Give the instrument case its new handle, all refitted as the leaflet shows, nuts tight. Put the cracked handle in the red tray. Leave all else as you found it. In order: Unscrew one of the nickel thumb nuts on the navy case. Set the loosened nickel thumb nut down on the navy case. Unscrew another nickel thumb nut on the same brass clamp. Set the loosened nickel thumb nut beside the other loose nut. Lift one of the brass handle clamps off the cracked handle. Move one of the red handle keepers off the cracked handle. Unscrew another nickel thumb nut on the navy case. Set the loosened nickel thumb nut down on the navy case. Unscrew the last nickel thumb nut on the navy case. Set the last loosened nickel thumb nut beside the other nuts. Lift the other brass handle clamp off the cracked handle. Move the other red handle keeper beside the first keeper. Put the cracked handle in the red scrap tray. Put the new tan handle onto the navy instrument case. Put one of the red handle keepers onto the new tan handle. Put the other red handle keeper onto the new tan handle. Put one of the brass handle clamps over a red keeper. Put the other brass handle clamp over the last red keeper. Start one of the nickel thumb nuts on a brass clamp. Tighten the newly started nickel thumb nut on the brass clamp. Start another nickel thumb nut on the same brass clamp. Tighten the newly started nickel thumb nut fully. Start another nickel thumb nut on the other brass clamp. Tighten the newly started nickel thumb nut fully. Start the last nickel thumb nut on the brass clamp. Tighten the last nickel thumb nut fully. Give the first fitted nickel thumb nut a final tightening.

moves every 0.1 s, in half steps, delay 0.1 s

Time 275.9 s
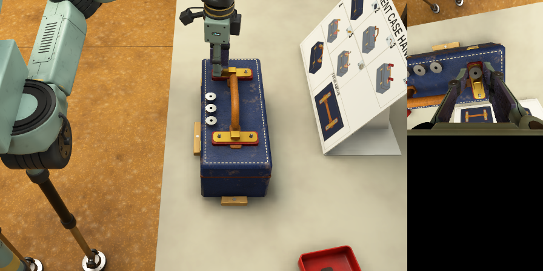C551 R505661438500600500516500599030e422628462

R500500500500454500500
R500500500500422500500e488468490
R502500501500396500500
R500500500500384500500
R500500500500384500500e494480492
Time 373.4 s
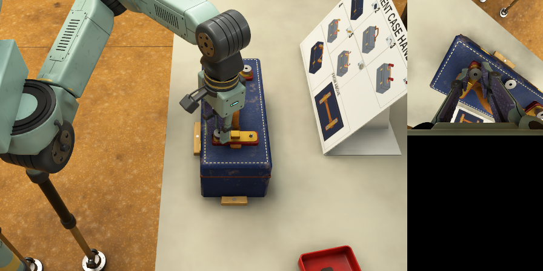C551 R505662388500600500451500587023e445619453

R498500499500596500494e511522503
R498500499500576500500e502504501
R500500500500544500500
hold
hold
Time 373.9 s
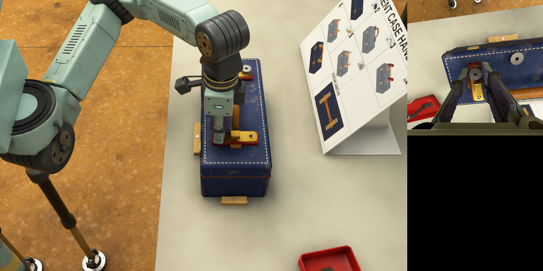C551 R505662388500600500513500599022e448625455

R500500500500500500500
R500500500500496500510
R500500500500470500507
R500500500500440500500
R500500500500416500500e473454492
R500500500500402500500
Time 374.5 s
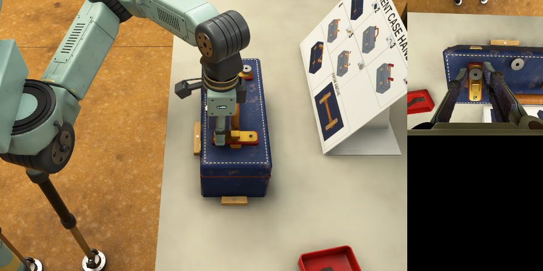C551 R505662388500600500492500600030e447623454

R500500500500408500500e487480496
R500500500500430500480
R502500501498486499500
R500498500500542500500
R498498499500584500500
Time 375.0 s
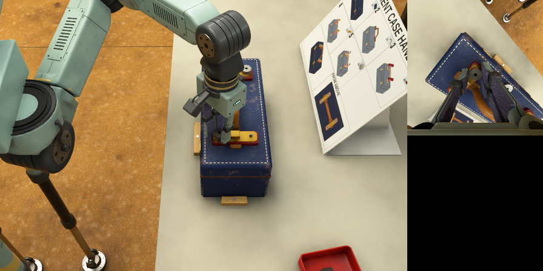C551 R505663388500600500435500576023e443617453

R498498499500600500500
R498498499500596500500e513522504
R498498499500572500510e500500500
R500498500500514500508
R500498500500458500500
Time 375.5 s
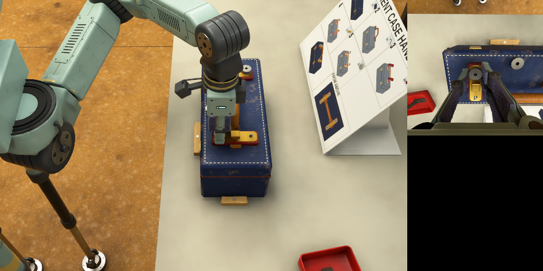C551 R505663388500600500505500600022e448624455

R500498500500416500500
R500498500500400500500
R500498500500406500500e487476496
R500498500500428500490
R500500500500484500484
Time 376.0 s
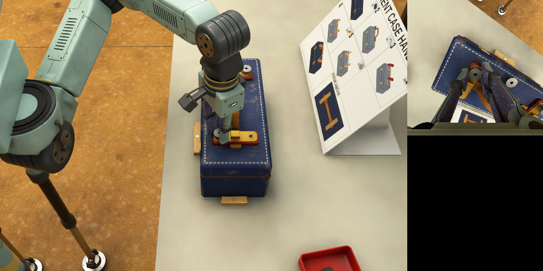C551 R505662388500600500443500582026e444617453

R500502500500544500500
R501500498500584500500
R501500498498602499500e526550510
R501500498498594499500e510520503
R501500498500574500510
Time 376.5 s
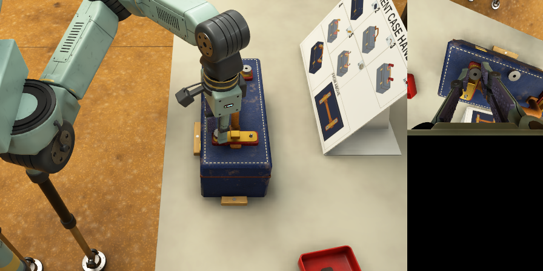C551 R505662389500600500477500597023e447624454

R501500498500516500507e496494499
R500502500498458499500
R499500502500418500500
R500500500500402500500
R501500498500408500500e487478496
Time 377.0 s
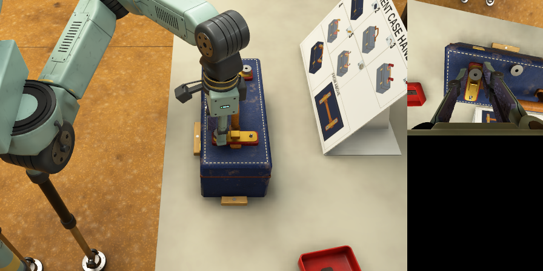C551 R505662389500600500474500597030e445620454

R500500500498428499480
R500500500498488499500
R499500502500542500500
R500500500500584500500
R500500500500602500500
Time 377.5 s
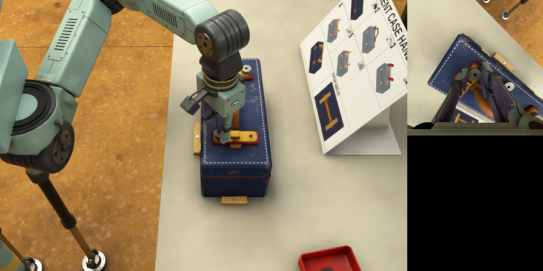C551 R505662388500600500444500583024e444619453

R498500499500596500500e520530504
R500500500500572500510e500500500
R501500498500518500507
R501500498500458500500
R500500500500418500500e476454491
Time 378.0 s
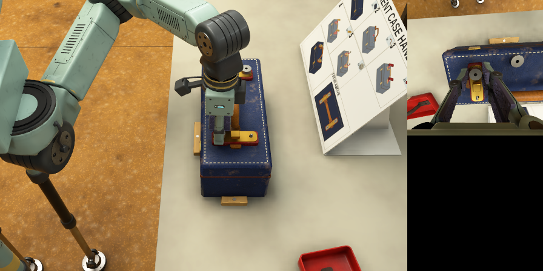C551 R505662388500600500504500600030e447624454

R499500502500400500500
R500500500500406500500e489480495
R502500501500430500480
R502500501500484500500
R499498502500536500500
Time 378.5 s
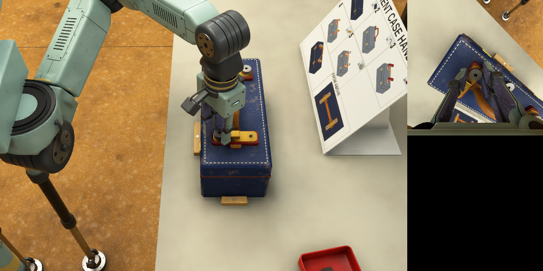C551 R505663388500600500434500575027e443616453

R501498498500576500500
R498500499500592500500
R498500499500584500500e520540508
R500500500500568500500e501504502
R500500500500540500500
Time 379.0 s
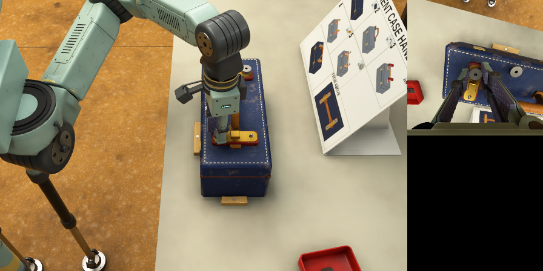C551 R505662388500600500486500599023e448625455

Re494490498
R501500498500502500500
hold
R501500498500496500510
R501500498500474500508
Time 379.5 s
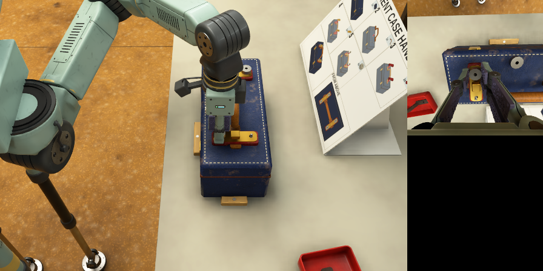C551 R505662389500600500504500600022e447623454

R500500500500448500500
R501500502500422500500
R500500500500412500500e483470493
R500500500500416500500e490486497
R500500500500436500480
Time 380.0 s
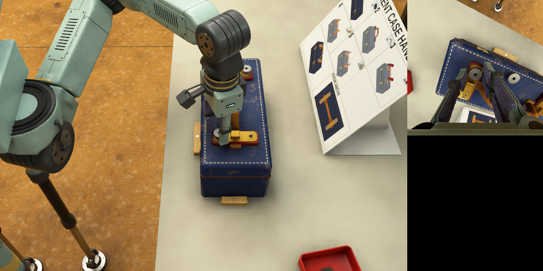C551 R505662388500600500454500589030e444617453

R500500500500488500500
R500500500500538500500
R500500500500576500500
R502500501500590500500
R500500500500584500500e519536508
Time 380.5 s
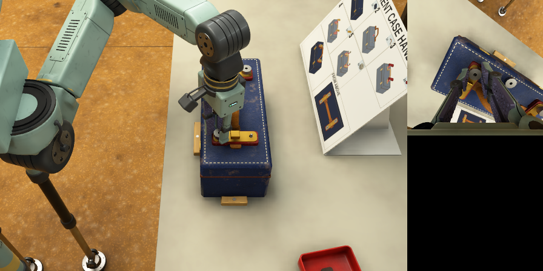C551 R505662388500600500456500590024e446621454

R498500499500570500500e499502502
R500500500500542500500
Re496492499
R500500500500502500500
hold
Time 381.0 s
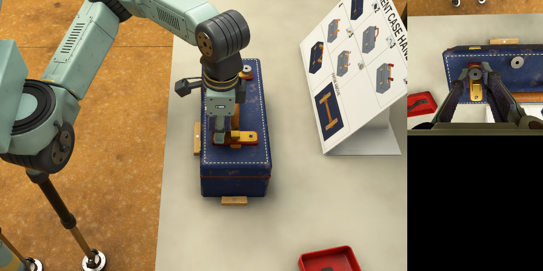C551 R505662388500600500503500600022e447623454

R500500500500496500510
R500500500500474500508
R500500500500448500500
R500500500500424500500e476458491
R500500500500412500500e481468492
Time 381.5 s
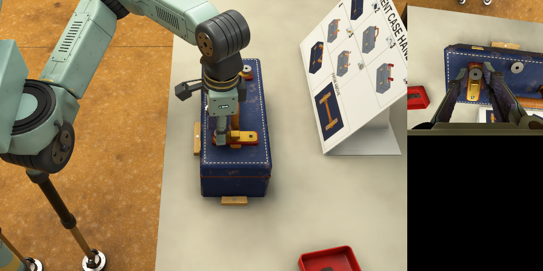C551 R505662388500600500484500599030e446621454

R500500500500416500500e493488496
R500500500500438500480
R500500500500488500500
R500500500500538500500
R500500500500576500500
